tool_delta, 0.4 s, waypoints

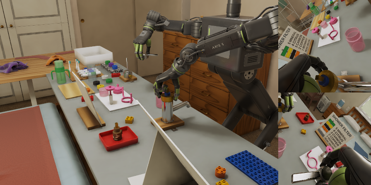R 13 323 1318, -1 100 0, -66 -1 -75, 30, tips 15 23 124, 24 68 125, 6 68 125, -10 43 56, -22 42 50. L 103 410 971, 1 100 0, 81 0 -59, 57, tips 15 -11 124, 24 -83 125, 6 -83 125, -10 -40 66, -21 -40 59. Base. Camera 546, -1 37 93, 100 4 0

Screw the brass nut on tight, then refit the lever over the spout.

R499500500500500500486t503528491i498487496m500486494r500500500l501499501 L501499501499500442501t500500500i500499500m500499500r500500500l500500500 B500500500
